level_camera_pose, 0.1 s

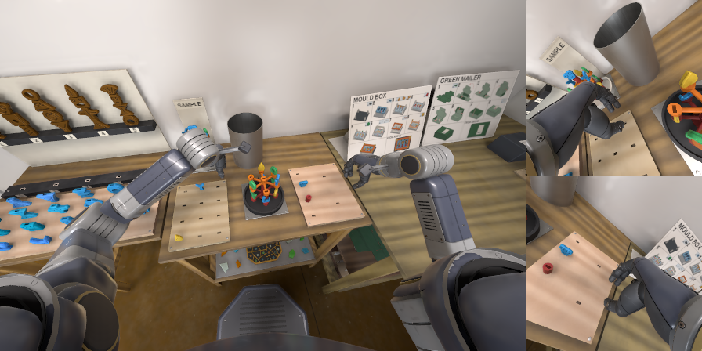R 305 482 361, 0 100 0, -18 0 98, 33, tips 15 23 124, 24 71 125, 7 71 125, -10 40 66, -21 39 60. L -145 469 393, 0 100 0, 18 0 -98, 25, tips 15 -27 124, 24 -67 125, 6 -67 125, -10 -40 66, -21 -39 60. Base. Head -3 52. Camera 594, 0 79 62, 100 0 0
R576620340500600500482500598033t500500500i500500500m500500500r500500500l500500500 L464617348500600500518500402025t500500500i500500500m500500500r500500500l500500500 B500500500 E500500

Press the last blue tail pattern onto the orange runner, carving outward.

L451623348500600500518500402025
